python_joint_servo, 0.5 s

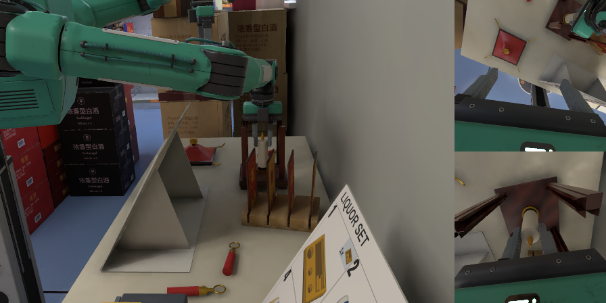R joints 78 3 -94 65 -99 81 -11, 644 71 127, 0 0 -100, 96 -26 0, 30. L joints 103 49 -87 114 103 -98 66, 508 216 398, 0 0 -100, 0 -100 0, 110. Torso joints 746. Base. Camera 321 -1038 528, 18 92 -35, 98 -20 -4
right.servo_j([1.356, 0.049, -1.636, 1.141, -1.735, 1.412, -0.191])
right.gripper.move(0.030)
left.servo_j([1.802, 0.864, -1.515, 1.998, 1.804, -1.715, 1.155])
left.gripper.move(0.110)
torso.move(0.746)
base.move(0.000, 0.000, 0.000)

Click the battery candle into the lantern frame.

right.servo_j([1.320, 0.034, -1.654, 1.101, -1.754, 1.376, -0.209])
right.gripper.move(0.000)
left.servo_j([1.801, 0.863, -1.516, 1.995, 1.803, -1.715, 1.153])
